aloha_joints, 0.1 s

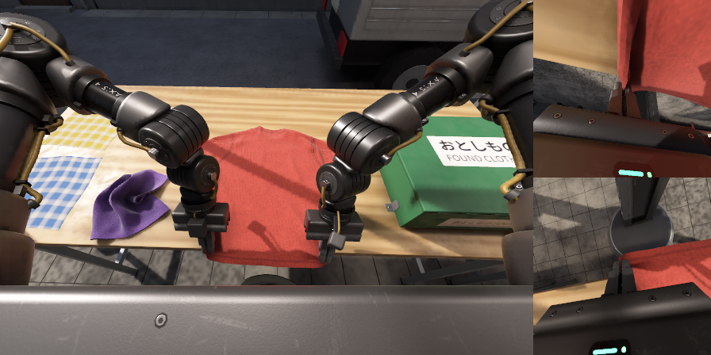R joints 104 16 -119 140 -49 14 31, 229 -138 827, -47 2 -88, 4 100 0, 3. L joints 99 19 -111 137 -60 17 25, 250 141 826, -45 1 -89, -3 -100 0, 4. Torso joints 635. Base. Head 0 56. Camera 121 0 1319, 56 0 -83, 0 -100 0
[1.725, 0.329, -1.939, 2.393, -1.054, 0.301, 0.428, 0.03, 1.809, 0.285, -2.082, 2.449, -0.862, 0.242, 0.540, 0.03, 0.635, 0.000, 0.000, 0.000, -0.001, 0.975]

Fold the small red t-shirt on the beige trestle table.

[1.724, 0.329, -1.939, 2.392, -1.054, 0.301, 0.428, 0.27, 1.809, 0.285, -2.081, 2.448, -0.862, 0.243, 0.540, 0.27, 0.635, 0.000, 0.000, 0.000, -0.001, 0.974]
